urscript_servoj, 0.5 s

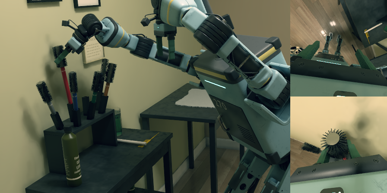R joints 141 25 -85 54 -116 81 40, 749 -291 484, 72 -24 -66, -26 -96 7, 47. L joints 158 6 -80 79 -50 109 -96, 365 -21 493, 0 0 -100, 0 -100 0, 110. Torso joints 404. Camera 890 1307 695, -30 -92 -25, -94 32 -7
servoj([2.4631, 0.4311, -1.4890, 0.9407, -2.0292, 1.4102, 0.7006]) # right
rq_move(145) # right
servoj([2.7635, 0.1088, -1.3881, 1.3756, -0.8746, 1.9069, -1.6821]) # left
rq_move(0) # left
set_torso([0.404])

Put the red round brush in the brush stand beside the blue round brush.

servoj([2.3846, 0.5035, -1.5077, 1.0882, -2.0611, 1.3875, 0.7958]) # right
rq_move(169) # right
servoj([2.7618, 0.1102, -1.3887, 1.3745, -0.8759, 1.9076, -1.6848]) # left
